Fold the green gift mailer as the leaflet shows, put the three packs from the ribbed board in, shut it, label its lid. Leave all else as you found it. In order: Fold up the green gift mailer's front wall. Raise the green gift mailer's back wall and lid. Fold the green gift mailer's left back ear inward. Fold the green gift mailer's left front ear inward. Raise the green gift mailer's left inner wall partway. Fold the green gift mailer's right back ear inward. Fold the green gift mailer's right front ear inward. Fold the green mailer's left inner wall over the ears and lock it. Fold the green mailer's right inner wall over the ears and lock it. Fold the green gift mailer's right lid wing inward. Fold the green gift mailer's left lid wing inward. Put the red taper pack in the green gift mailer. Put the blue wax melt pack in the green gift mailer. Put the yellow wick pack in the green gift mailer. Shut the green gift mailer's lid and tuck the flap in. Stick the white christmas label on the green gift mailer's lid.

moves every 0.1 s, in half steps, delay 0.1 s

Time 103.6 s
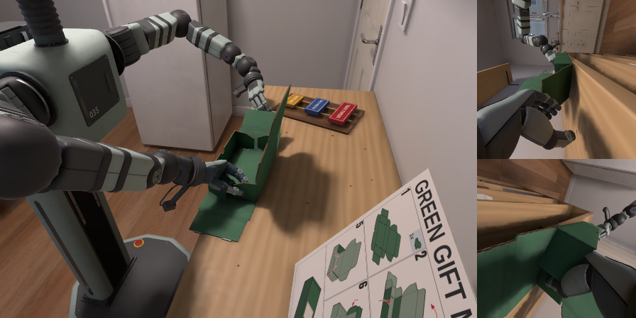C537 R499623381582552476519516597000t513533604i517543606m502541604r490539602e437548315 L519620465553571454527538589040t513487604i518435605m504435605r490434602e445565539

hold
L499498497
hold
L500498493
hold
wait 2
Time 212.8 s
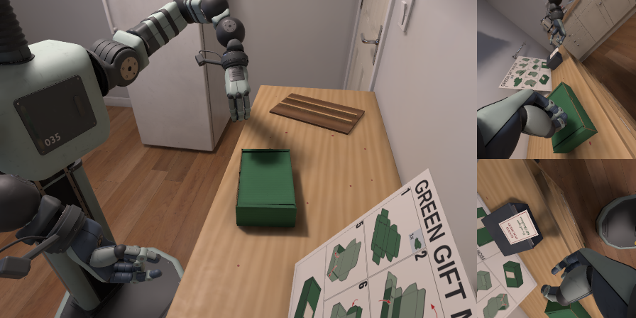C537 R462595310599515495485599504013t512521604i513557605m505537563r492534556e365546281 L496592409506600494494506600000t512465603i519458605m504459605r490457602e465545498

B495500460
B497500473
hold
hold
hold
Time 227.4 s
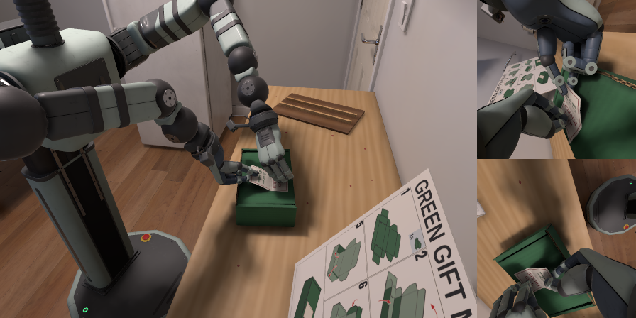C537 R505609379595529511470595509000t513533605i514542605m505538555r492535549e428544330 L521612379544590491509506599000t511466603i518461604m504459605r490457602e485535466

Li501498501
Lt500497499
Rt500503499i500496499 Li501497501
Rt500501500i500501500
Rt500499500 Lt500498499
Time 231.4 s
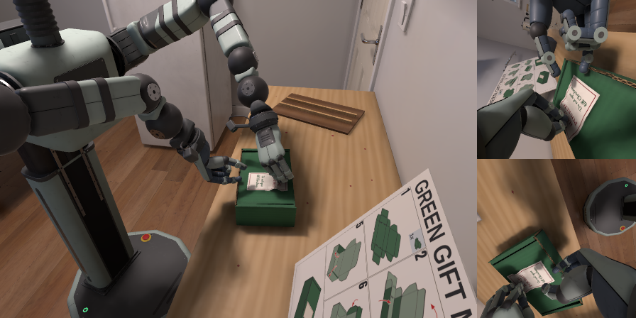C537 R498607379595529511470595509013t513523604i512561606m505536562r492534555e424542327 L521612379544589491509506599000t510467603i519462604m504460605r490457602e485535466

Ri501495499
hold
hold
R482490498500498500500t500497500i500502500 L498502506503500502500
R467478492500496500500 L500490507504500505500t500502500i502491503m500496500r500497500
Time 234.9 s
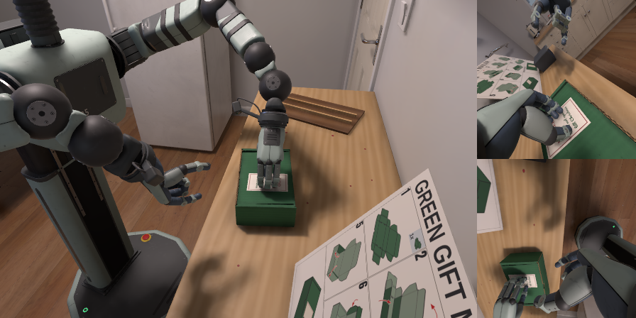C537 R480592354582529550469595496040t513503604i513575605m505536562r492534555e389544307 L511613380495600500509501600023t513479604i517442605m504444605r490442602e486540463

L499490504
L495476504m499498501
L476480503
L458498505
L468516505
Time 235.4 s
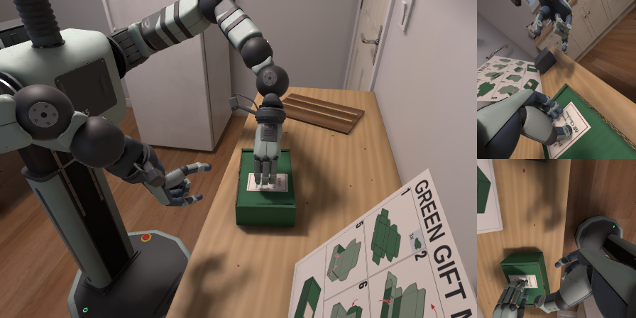C537 R480592354582529550469595496040t513503604i513575605m505536562r492534555e389544307 L507611380495600501508500600024t513479604i517442605m503442605r490442602e485537465

L488524504m501500500
L499520502
L501506503
L499490504m500499501
L499476504t499500500
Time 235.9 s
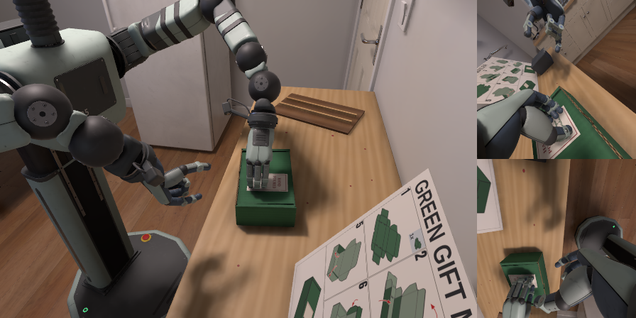C537 R480592354582529550469595496040t513503604i513575605m505536562r492534555e389544307 L505613380495600500509500600024t513479604i517442605m504442605r490442602e486538465

L499474502
hold
hold
hold
L495480511t500502500i500499500m500499500r500498500
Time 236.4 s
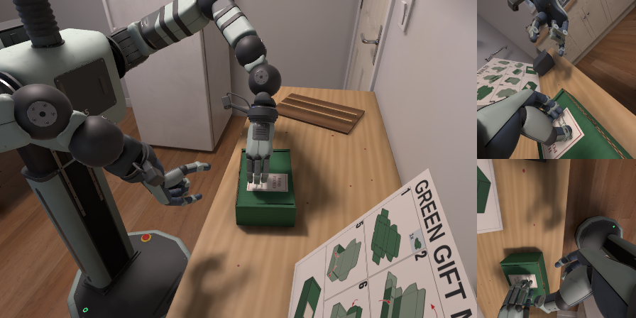C537 R480592354582529550469595496040t513503604i513575605m505536562r492534555e389544307 L505610380495600500509500600024t512479604i517442605m504442606r490442602e485536465

L491460525t500505500i500495500m500495500r500495500
L484452545499500494500t500509500i500492500m500492500r500491500
L480456562499500490500t500511500i500489500m500490500r500489500e487472563
L477460574499500490500t500512500i500489500m500489500r500489500
L475462580499500490500t500511500i500490500m500489500r500490500
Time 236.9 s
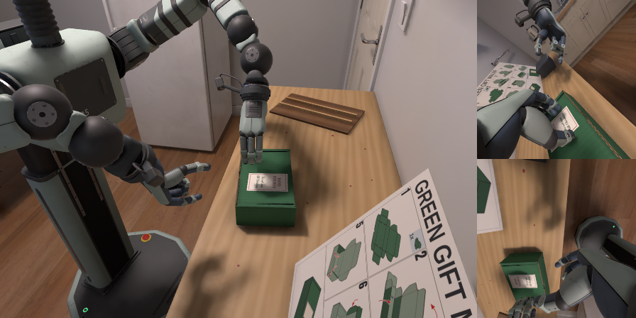C537 R480592354582529550469595496040t513503604i513575605m505536562r492534555e389544307 L502599392500600500508500600045t512490605i517431606m503432606r489431602e481529480

L476462583501500488500i500493500
L476462583499500487500
L475462580501500488500
L477464574499500490500
L485478548500500493500
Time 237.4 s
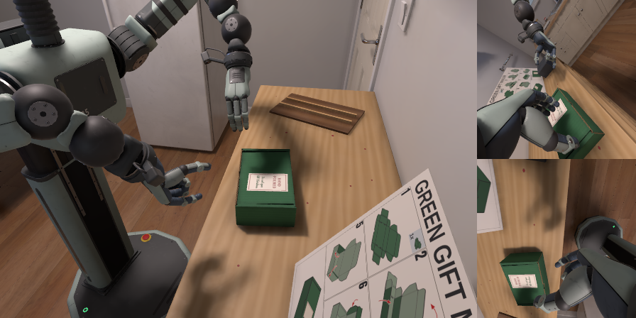C537 R480592354582529550469595496040t513503604i513575605m505536562r492534555e389544307 L496589413511599499508500600060t512497605i518424606m503424606r489424602e471524502

L493492517
hold
hold
hold
hold
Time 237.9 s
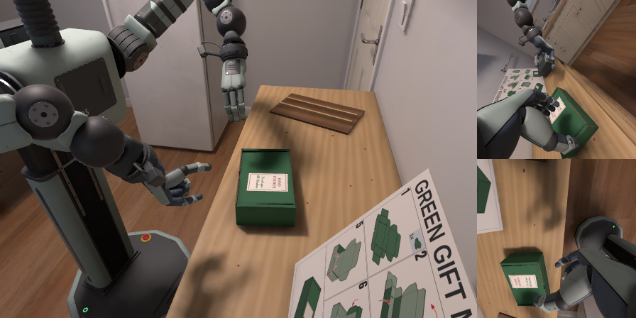C537 R480592354582529550469595496040t513503604i513575605m505536562r492534555e389544307 L496588415512599499508500600060t512497605i518424606m503424606r489424602e470524504

hold
hold
hold
hold
hold
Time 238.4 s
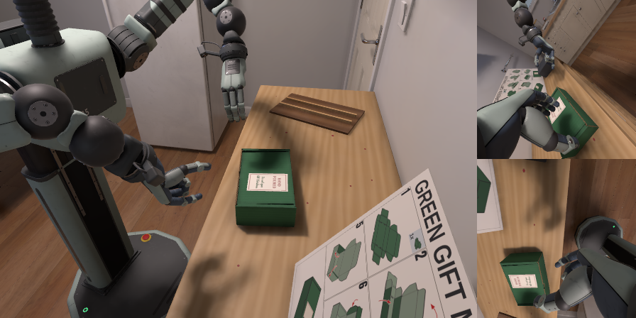C537 R480592354582529550469595496040t513503604i513575605m505536562r492534555e389544307 L496588415512599499508500600060t512497605i518424606m503424606r489424602e470524504

hold
hold
hold
hold
hold
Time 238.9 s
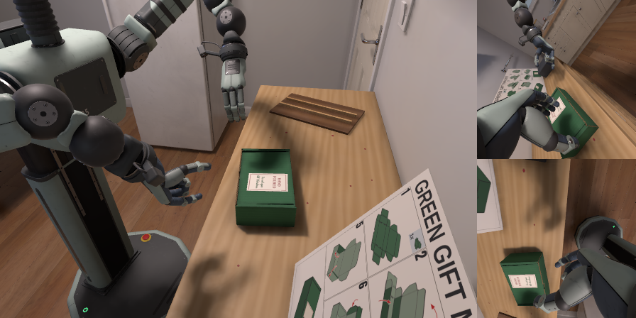C537 R480592354582529550469595496040t513503604i513575605m505536562r492534555e389544307 L496588415512599499508500600060t512497605i518424606m503424606r489424602e470524504

done
